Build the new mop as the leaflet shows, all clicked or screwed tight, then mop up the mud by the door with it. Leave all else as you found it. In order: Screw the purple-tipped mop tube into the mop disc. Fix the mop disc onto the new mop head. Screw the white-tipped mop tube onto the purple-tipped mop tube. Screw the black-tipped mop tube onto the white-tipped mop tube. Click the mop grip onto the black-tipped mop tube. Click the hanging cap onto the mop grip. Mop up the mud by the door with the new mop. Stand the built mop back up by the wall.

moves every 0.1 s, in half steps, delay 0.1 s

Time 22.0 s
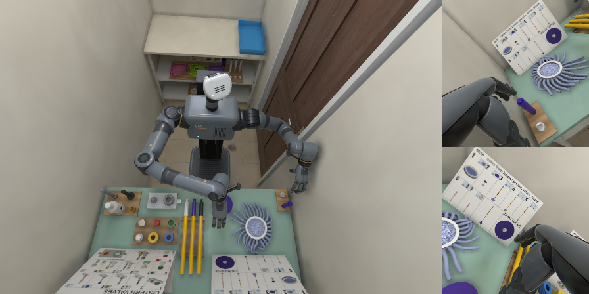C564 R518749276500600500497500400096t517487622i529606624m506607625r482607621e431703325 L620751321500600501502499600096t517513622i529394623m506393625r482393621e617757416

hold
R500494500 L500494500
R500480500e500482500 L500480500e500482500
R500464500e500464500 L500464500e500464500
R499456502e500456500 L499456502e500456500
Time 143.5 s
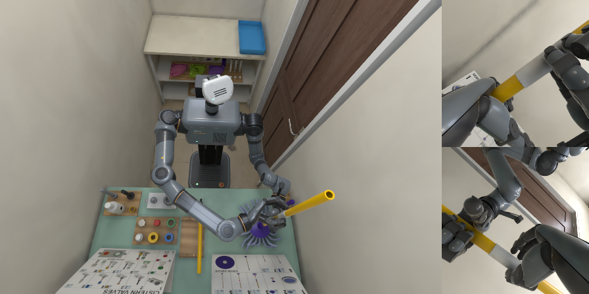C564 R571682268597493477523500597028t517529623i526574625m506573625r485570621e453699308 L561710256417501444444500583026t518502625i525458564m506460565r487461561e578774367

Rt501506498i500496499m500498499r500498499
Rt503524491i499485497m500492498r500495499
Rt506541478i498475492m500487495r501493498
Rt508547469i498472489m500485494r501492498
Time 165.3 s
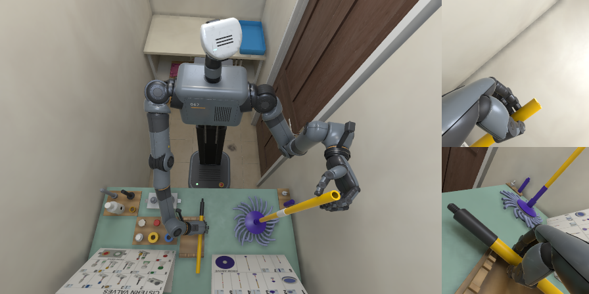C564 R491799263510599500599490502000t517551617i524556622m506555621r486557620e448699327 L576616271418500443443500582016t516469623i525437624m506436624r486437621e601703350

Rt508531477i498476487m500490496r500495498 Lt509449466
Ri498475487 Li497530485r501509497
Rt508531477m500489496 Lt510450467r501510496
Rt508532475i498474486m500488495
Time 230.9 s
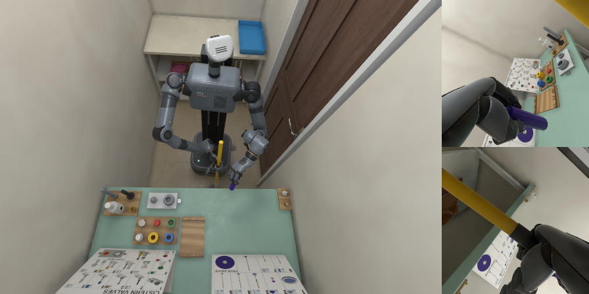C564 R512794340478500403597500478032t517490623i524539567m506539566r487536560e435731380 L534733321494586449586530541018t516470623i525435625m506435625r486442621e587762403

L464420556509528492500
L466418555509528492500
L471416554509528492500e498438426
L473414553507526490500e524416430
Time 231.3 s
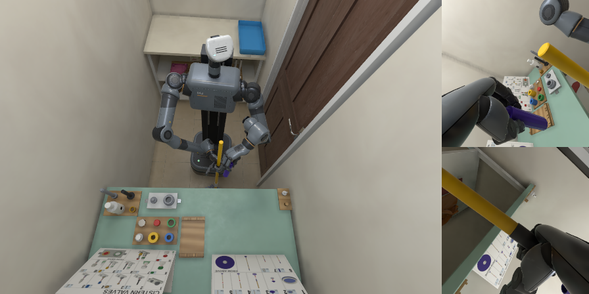C564 R512794340478500403597500478032t517490623i524539567m506539566r487536560e435731380 L526716333489589456595522523018t516470623i525435625m506435625r486442621e586751388

L477412554507526490500e546396439
L479410554509526490500e552380447
L480410552510524488500e548370458
L482410553510524486500e537362467
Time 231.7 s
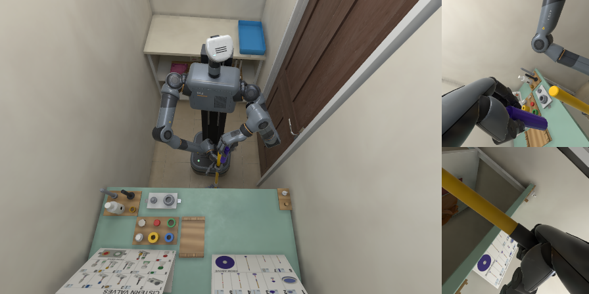C564 R512794340478500403597500478032t517490623i524539567m506539566r487536560e435731380 L521698345489592463599513505018t516470623i525435625m506435625r486442621e596726376

L482408553510524486500e520368475
L483414549510522488500e504384480
L491444531506514494500e502426492
L498478512
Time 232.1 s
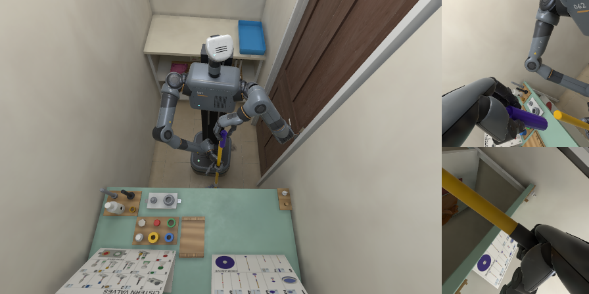C564 R512794340478500403597500478032t517490623i524539567m506539566r487536560e436732380 L517680356494595471599503489018t516470623i525435625m506435625r486442621e598703372

Lt510453473i497531485
Lt509459479i498528488m500520491
Lt508464483i498524490m500518492
Lm500517492
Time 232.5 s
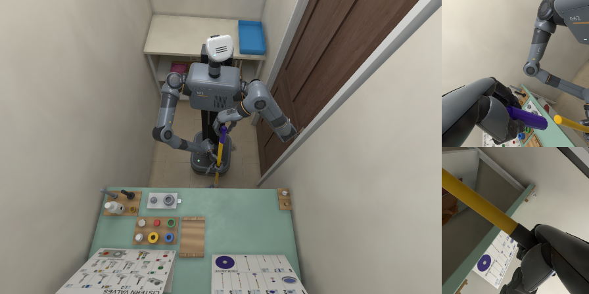C564 R512794340478500403597500478032t517490623i524539567m506539566r487536560e436731380 L517679356493596471599503488019t517471623i525434625m506436625r486442621e598702372

L496498501t505464483
hold
hold
hold
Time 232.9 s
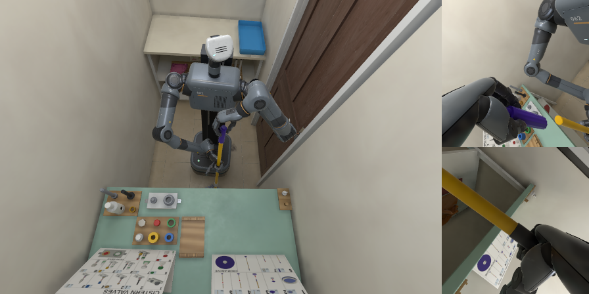C564 R512794340478500403597500478032t517490623i524539567m506539566r487536560e436731380 L517679356493596471599503488019t519471623i525434625m506436625r486442621e598702372

L500500500
hold
L501510504
L502524513502500501500
L504536520
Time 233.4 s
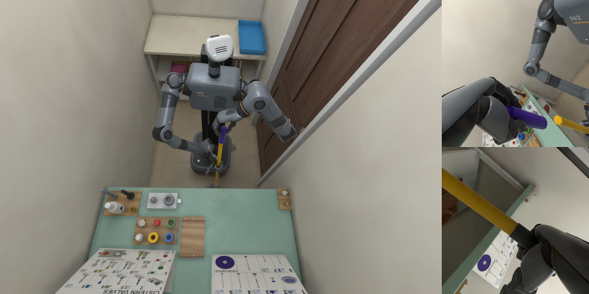C564 R512794340478500403597500478032t517490623i524539567m506539566r487536560e436731380 L517681357493596471599503488019t519471623i525434625m506436625r486442621e598703372

L506538523501500502500
L504534516
L502526507502500501500t503464484
L499516502
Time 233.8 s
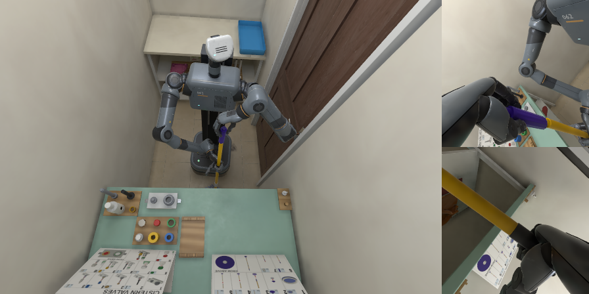C564 R512794340478500403597500478032t517490623i524539567m506539566r487536560e436731380 L518689360492596472599505488019t518471623i525434625m506436625r486442621e602710376

hold
hold
hold
hold
L500500500
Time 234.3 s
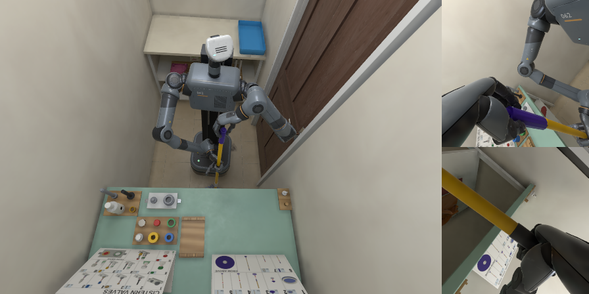C564 R512794340478500403597500478032t517490623i524539567m506539566r487536560e436731380 L518690361492596473599505488019t517472623i525435624m506436625r486442621e602710376

L500502500
L502502501
hold
hold
hold
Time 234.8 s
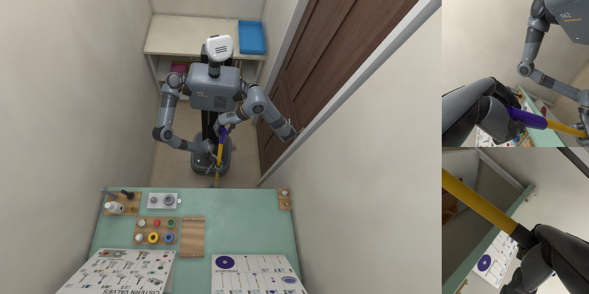C564 R512794340478500403597500478032t517490623i524539567m506539566r487536560e436731380 L518690361492596473599505488019t517472623i525435624m506436625r486442621e603711376

L500502500
L500506500
L500510500
L500510500
L500510500
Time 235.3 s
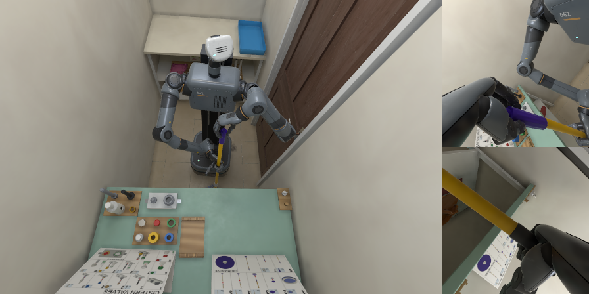C564 R512794340478500403597500478032t517490623i524539567m506539566r487536560e436731380 L518691360492596473599505488019t517472623i525435624m506436625r486442621e603712377

L500510500
L500510500
L500510500
L500510500
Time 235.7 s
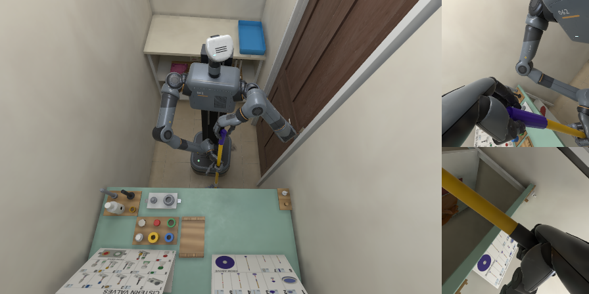C564 R512794340477500403597500477032t517490623i524539567m506539566r487536560e436731380 L518694360492596473599505488019t517472623i525435624m506436625r486442621e604714378

L500510500
L500508500
hold
hold
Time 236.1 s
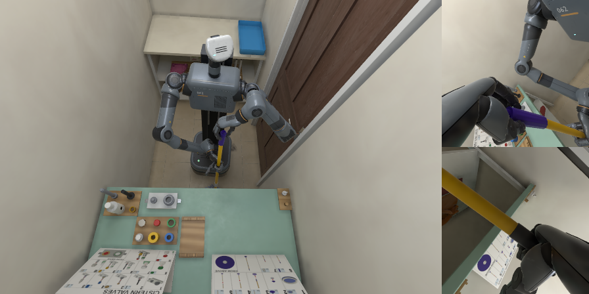C564 R512794340477500403597500477032t517490623i524539567m506539566r487536560e436731380 L518696360492596473599505488019t517472623i525435624m506436625r486442621e604715378

hold
L500518500500512500500
L500538500501522498500
L502548499501526498500
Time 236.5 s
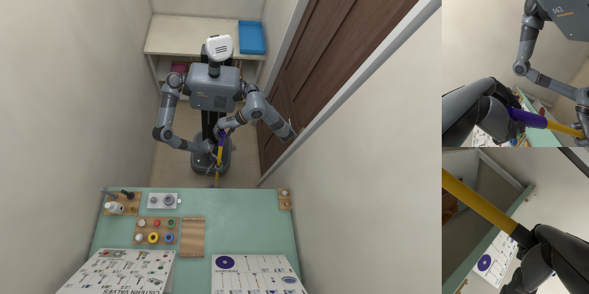C564 R512794340477500403597500477032t517490623i524539567m506539566r487536560e436732380 L517699361490596474598505480019t517471623i525435624m506436625r486442621e604718379

L503550497500528500500t507458479i498527488m500518491
L503550497500528500500t508454474i498529486m500520490
L502550499501526498500t509451470i497532484m500522489
L501550498501526498500
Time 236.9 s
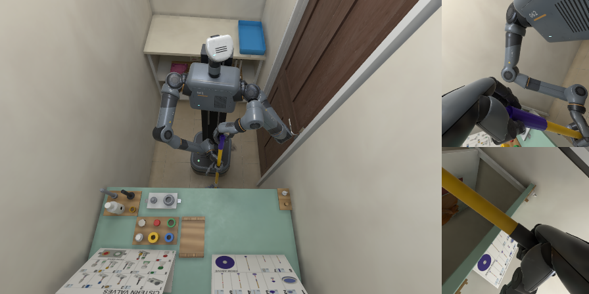C564 R512794340477500403597500477032t517490623i524539567m506539566r487536560e436732380 L518709360485596476592505461019t515471623i525435624m506435625r486442621e603726382

L501546498500524500500t510453473i497531485m500522489
L500530500500516500500t509459479i498527488m500520491
L502518501t508464484i498524490m500518492
L502512501t508464484
